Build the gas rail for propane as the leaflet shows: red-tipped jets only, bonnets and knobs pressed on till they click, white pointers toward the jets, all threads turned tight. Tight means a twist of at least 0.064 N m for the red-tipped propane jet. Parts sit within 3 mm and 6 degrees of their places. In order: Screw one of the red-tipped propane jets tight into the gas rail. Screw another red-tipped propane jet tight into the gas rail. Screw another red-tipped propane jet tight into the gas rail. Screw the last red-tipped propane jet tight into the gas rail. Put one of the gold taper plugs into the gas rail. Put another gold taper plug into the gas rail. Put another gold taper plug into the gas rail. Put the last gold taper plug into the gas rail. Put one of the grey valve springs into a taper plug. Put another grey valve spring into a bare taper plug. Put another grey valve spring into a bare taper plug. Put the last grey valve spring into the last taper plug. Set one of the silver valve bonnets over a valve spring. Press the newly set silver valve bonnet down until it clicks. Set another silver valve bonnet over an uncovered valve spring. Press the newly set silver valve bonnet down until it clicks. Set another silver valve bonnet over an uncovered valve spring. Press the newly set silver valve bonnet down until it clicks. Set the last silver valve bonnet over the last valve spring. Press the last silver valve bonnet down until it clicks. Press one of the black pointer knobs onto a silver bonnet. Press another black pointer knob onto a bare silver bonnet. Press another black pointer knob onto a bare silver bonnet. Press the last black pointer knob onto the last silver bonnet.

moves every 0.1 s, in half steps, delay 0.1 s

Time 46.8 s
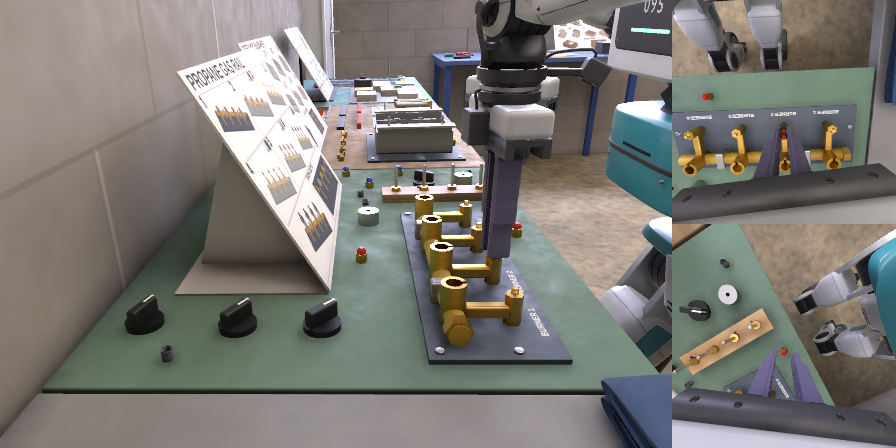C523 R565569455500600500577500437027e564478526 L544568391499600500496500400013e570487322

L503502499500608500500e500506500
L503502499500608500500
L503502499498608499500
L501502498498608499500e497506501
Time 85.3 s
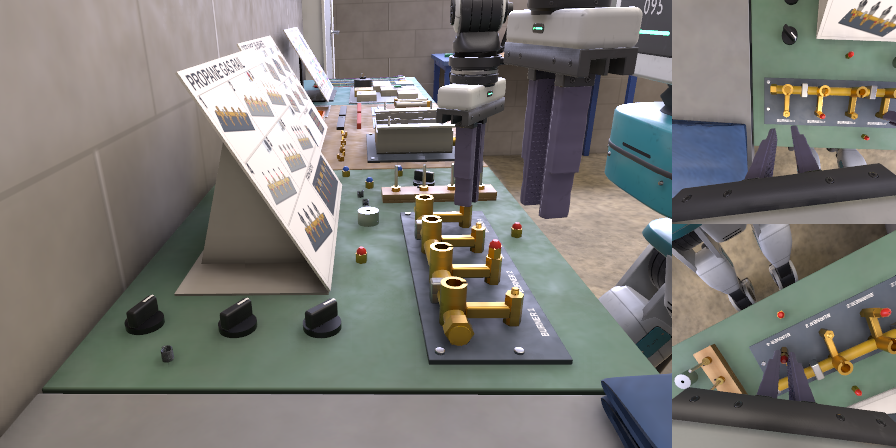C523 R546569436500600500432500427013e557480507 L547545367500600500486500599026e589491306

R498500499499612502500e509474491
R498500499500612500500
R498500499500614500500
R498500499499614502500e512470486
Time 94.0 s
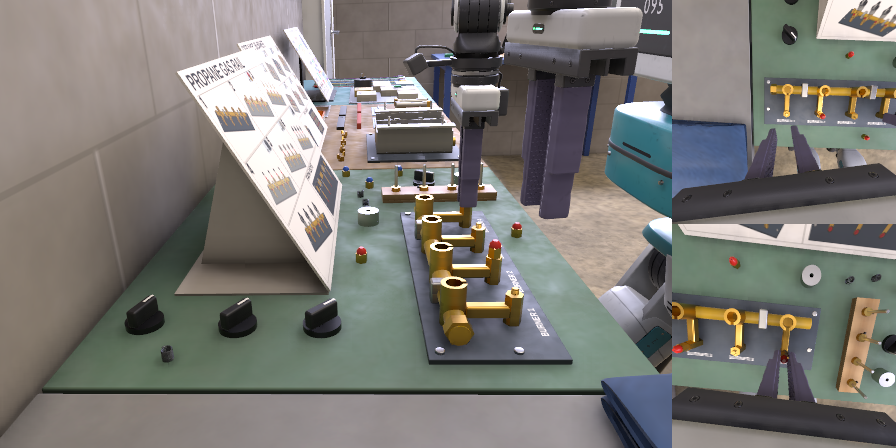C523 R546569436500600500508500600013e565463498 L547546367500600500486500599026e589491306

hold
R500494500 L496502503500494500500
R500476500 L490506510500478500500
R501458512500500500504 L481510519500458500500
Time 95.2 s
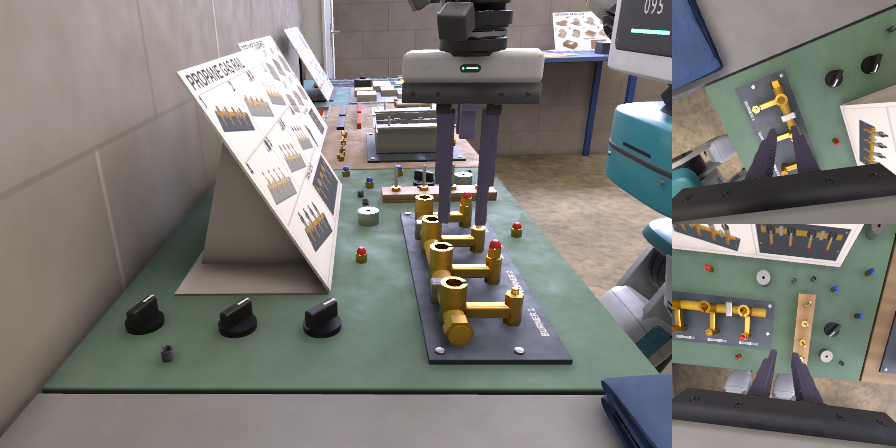C523 R550548463500600499508501600027e581455528 L530555384500600499401500516026e571486321

L453524545502398501500e460498549
L452526547502398501500e464496551
L455526546499398502500
R500500500 L455524546499398502500
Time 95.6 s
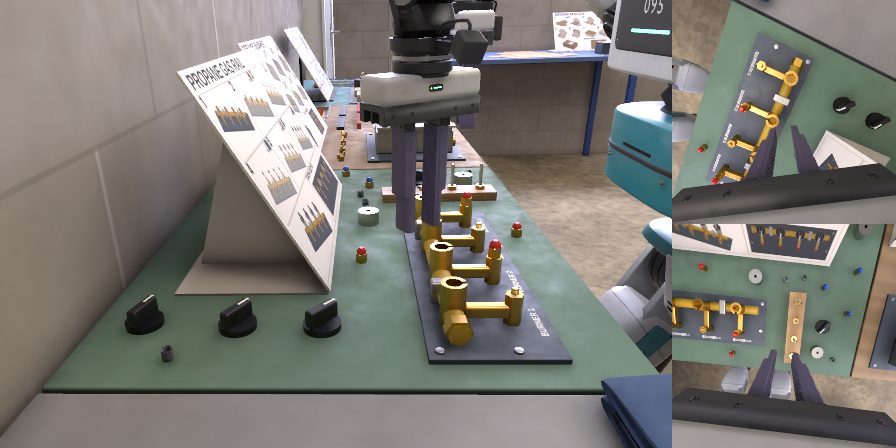C523 R551546467500600500508500600027e583455531 L520561395500600500419500442026e562485333

L454526548501398503500
L456526544502402501500e472506556
L459522539502414501500e479502552
L467516532501430503500
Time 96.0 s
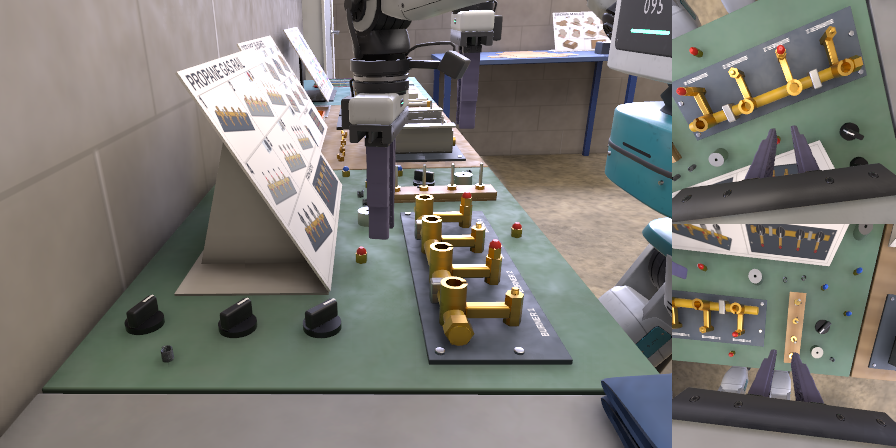C523 R551546467500600500508500600027e583455531 L510566405500600499483500401026e554487346

L479512523501450503500
L486506513501470503500
L493502505500486500500
hold
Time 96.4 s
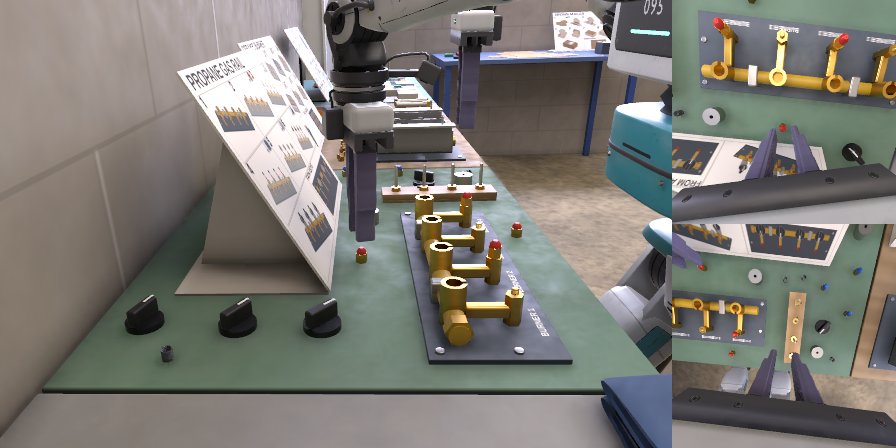C523 R551546467500600500508500600027e583455531 L505569411500600500523500403026e552488354

hold
hold
hold
L502522501502502501500
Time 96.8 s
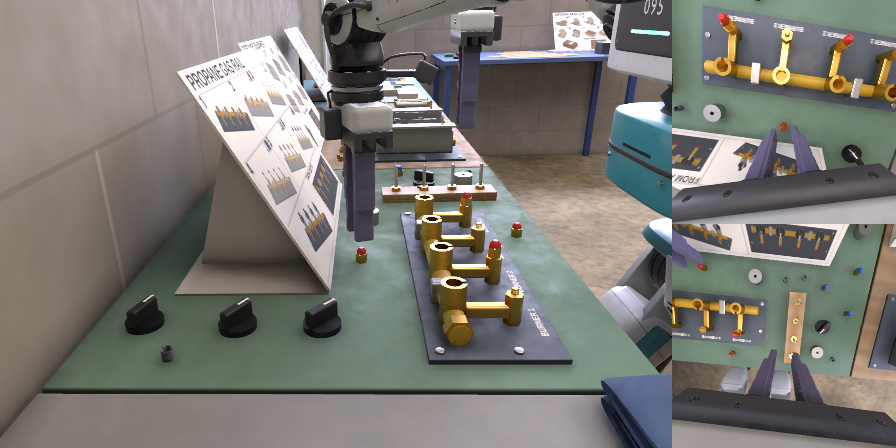C523 R551546467500600500508500600027e583455531 L505569411500600500525500403026e552488354

L504542502502504501500
L502542501
L500530500
L500520500
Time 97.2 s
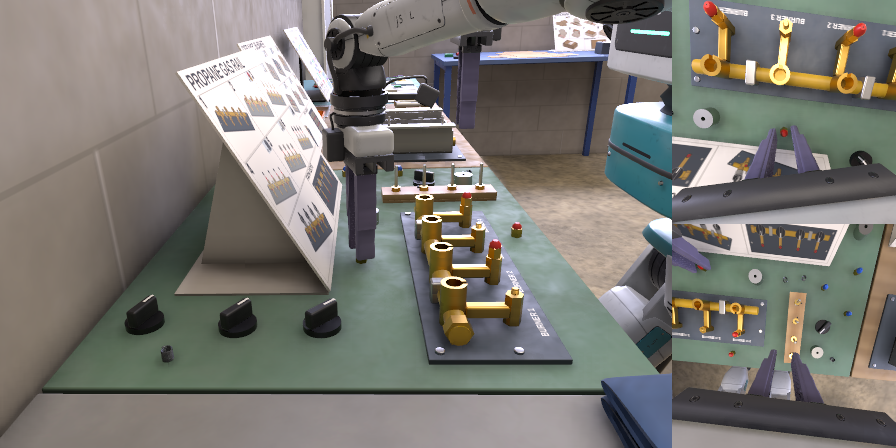C523 R551546467500600500508500600027e583455531 L505577411500600500523500403026e551492354

L500510500
L500504500
hold
L500500500500500500473
hold
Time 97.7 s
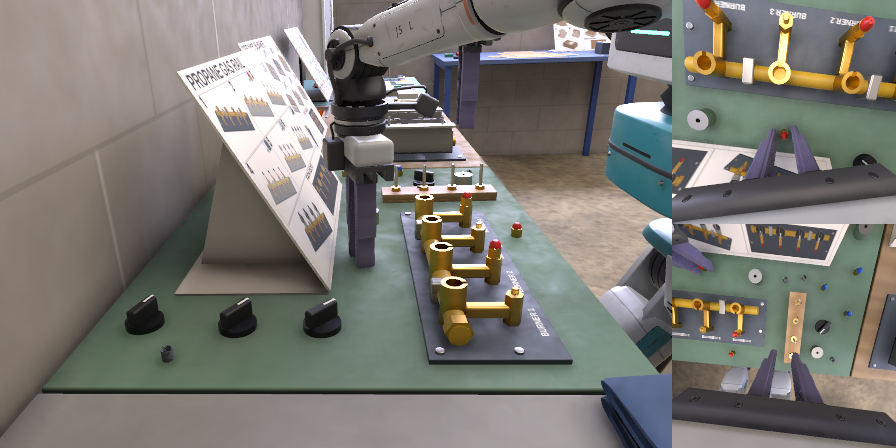C523 R551546467500600500508500600027e583455531 L505579411500600500523500403026e551493354

hold
hold
hold
hold
hold
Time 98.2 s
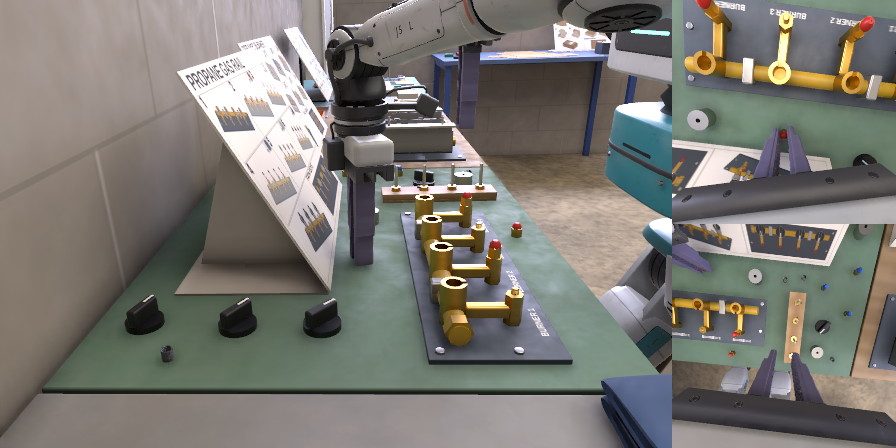C523 R551546467500600500508500600027e583455531 L505579411500600500523500403013e551493354

hold
L501478498500490500500e502482501
L505454496500478500500e507468495
L517434482500462500500e518456475
L533428463500446500500
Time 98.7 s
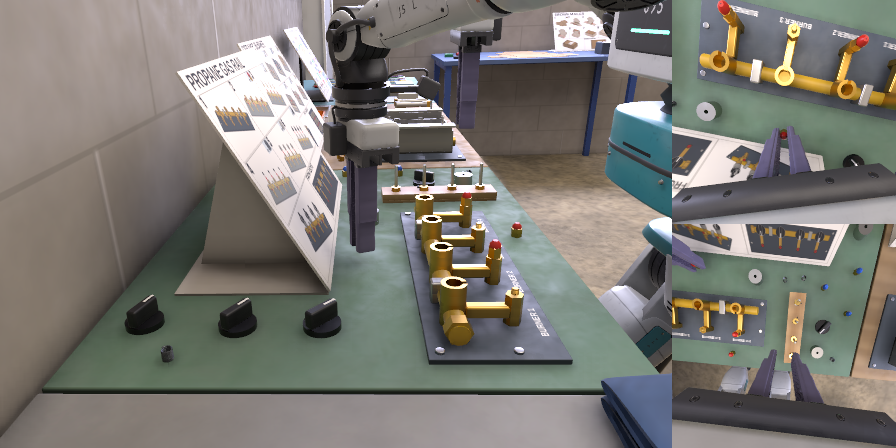C523 R551546467500600500508500600027e583455531 L506572410500600500535500406013e551489353

L553442440500436500500
L570468424501432498500
L578488415501430498500e561478412
L579498413500430496500e566486415
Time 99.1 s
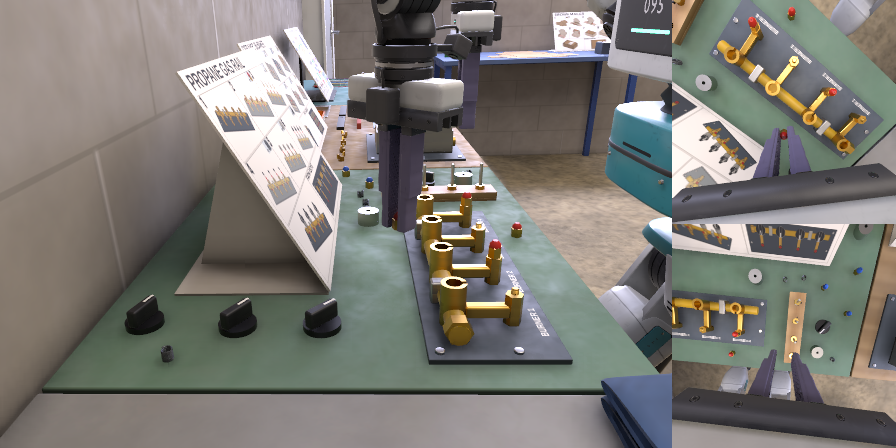C523 R551546467500600500508500600027e583455531 L518561396498600501575502434013e560480338

L579502413500430496500e572496416
L579502413499432497500
L569502422499440497500
L558502434499448497500
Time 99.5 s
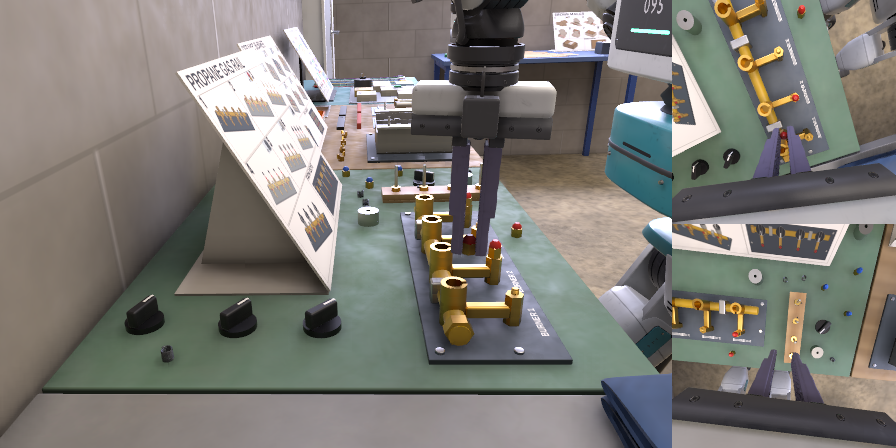C523 R551546467500600500508500600027e583455531 L535561377499600501598501480013e577479318

L541502454498462499500
L527502471498478499500
L514502487499490497500
hold
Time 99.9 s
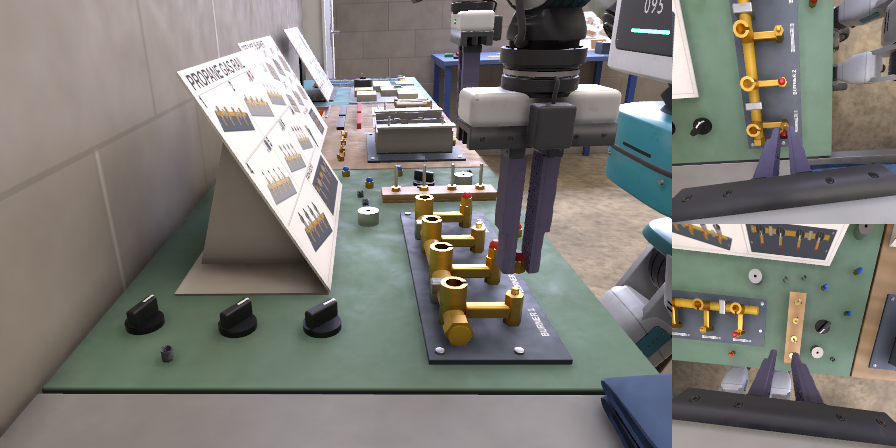C523 R551546467500600500508500600027e583455531 L543562368499600501600501505013e588483309

hold
hold
hold
L499508502499498502500
L500516504
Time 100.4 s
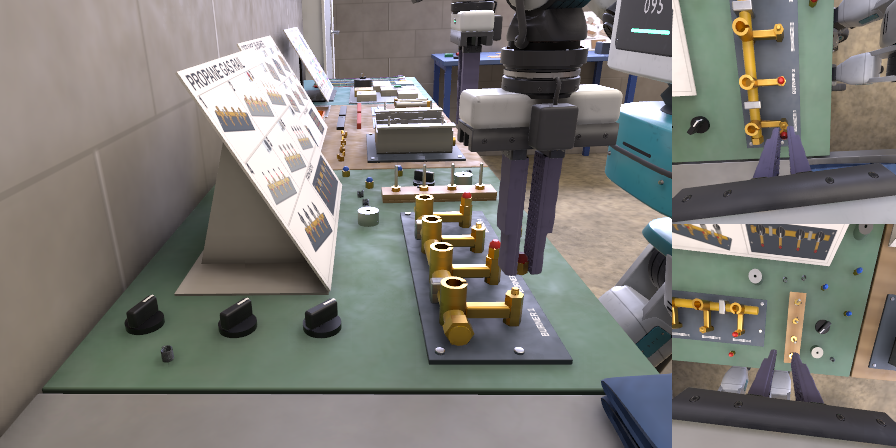C523 R551546467500600500508500600027e583455531 L543562368500600500600500506013e589483309

L500520504
L500520504
L501516503
L502512501
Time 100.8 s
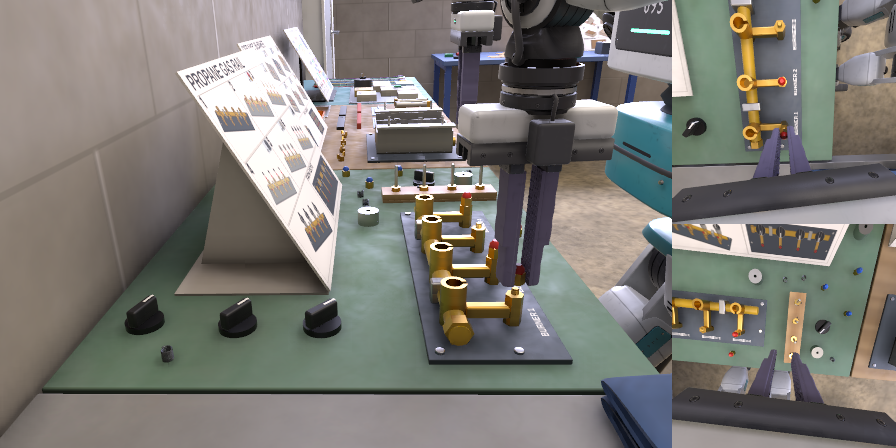C523 R551546467500600500508500600027e583455531 L543566369499600500600501507013e587484309

L500510500
L498508499e496514500
hold
hold
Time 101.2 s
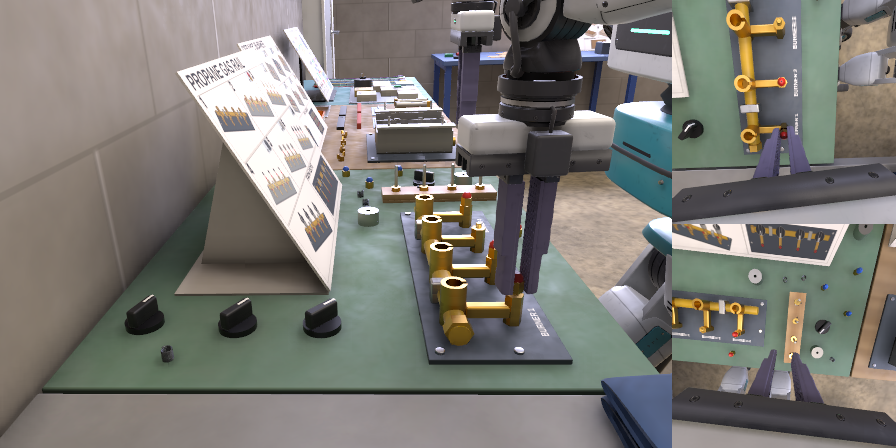C523 R551546467500600500508500600027e583455531 L543568369499600500600501506013e586486309

hold
L501502498500546500500
L501502498500594500500
L501502498498610499500e497504501
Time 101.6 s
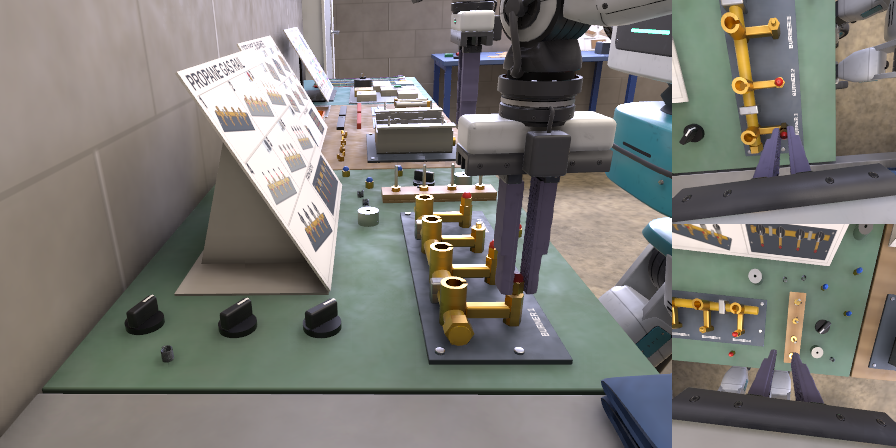C523 R551546467500600500508500600027e583455531 L543568369499600500600501492013e587487309

L500502500498610499500
L500502500498608499500
L501502498500608500500e500502500
L501502498500610500500
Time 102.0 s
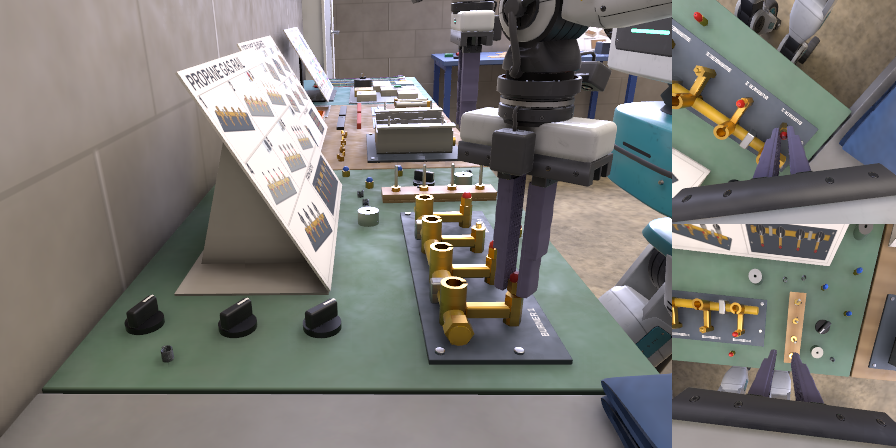C523 R551546467500600500508500600027e583455531 L543568369500600500561500421013e586488308

R500500500 L501502498498610499500
L501502498498610499500e496502503
L501502498499610502500
L501502498499610502500
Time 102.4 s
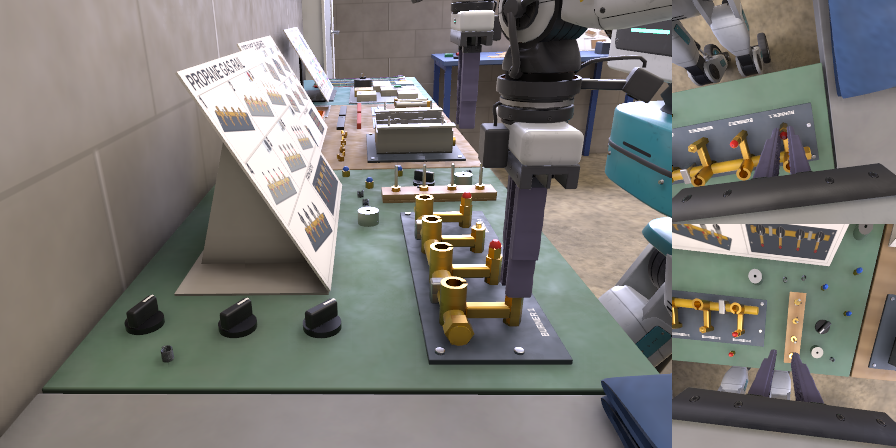C523 R551546467500600500508500600027e583455531 L543568369500600500481500402013e586489308

L501502498498610499500e497500501
L501502498498610499500
L501502498497610501500
L501502498497610501500e496504503
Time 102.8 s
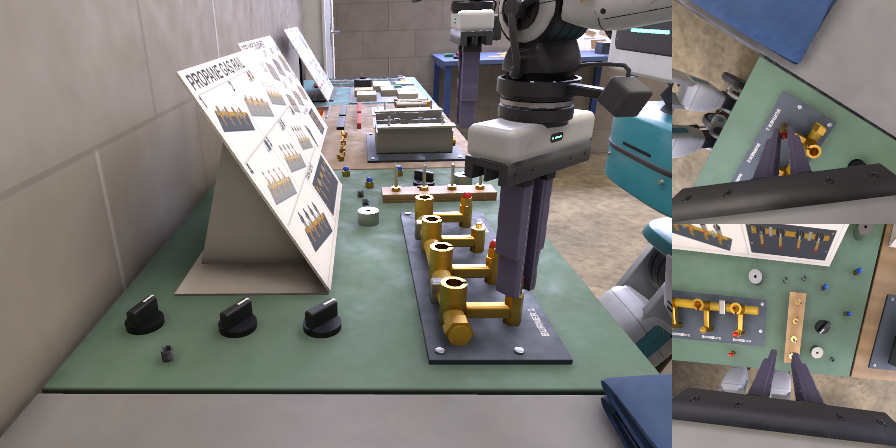C523 R551546467500600500508500600027e583454531 L543568369500600501414500449013e586490308

L501502498498610499500
L501502498500608500500e499502502
L501502498500608500500
L501502498497610501500
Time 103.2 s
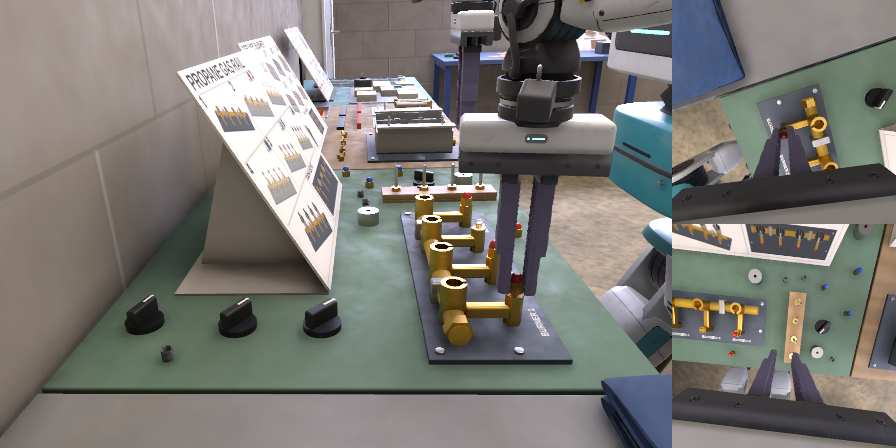C523 R551546467500600500508500600027e583455531 L543568369500600500405500530013e586491308

L501502498499610502500e499502502
L501502498500610500500
L501502498498610499500
L501502498498610499500e500498500
